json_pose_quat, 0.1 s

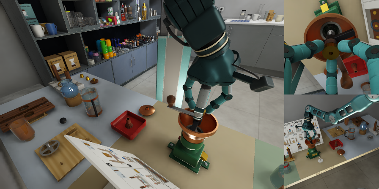R 591 36 214, 0 0 -100, 16 -99 0, 26, tips 0 -22 151, 18 10 151, -19 11 151. Base. Camera 873 -66 447, -81 -15 -56, -16 99 -3
{"arm": {"position": [0.591, 0.036, 0.214], "rotation": [0.002, 0.997, 0.083, 0.001], "gripper": 0.026, "thumb": [0.000, -0.022, 0.151], "index": [0.018, 0.010, 0.151], "middle": [-0.019, 0.011, 0.151]}, "base": [0.000, 0.000, 0.000]}

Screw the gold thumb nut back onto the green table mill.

{"arm": {"position": [0.590, 0.037, 0.214], "rotation": [0.001, 0.979, 0.203, 0.001], "gripper": 0.014, "thumb": [0.000, -0.016, 0.149], "index": [0.008, 0.005, 0.147], "middle": [-0.009, 0.005, 0.147]}}
